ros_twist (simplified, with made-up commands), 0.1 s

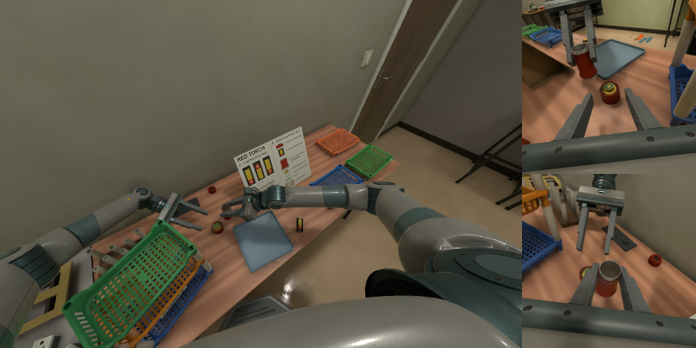R 539 34 108, 32 75 -57, 92 -39 0, 39. L 535 141 68, -35 -80 -48, -91 41 -3, 62. Base. Camera 132 -19 776, 64 -17 -75, -25 -97 0

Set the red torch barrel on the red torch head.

right_twist: {linear: {x: 0.000, y: 0.000, z: 0.000}, angular: {x: 0.00, y: 0.00, z: 0.00}}
right_gripper: {position: 0.000}
left_twist: {linear: {x: 0.000, y: 0.000, z: 0.000}, angular: {x: 0.00, y: 0.00, z: 0.00}}
left_gripper: {position: 0.062}
cmd_vel: {linear: {x: 0.000, y: 0.000}, angular: {z: 0.00}}
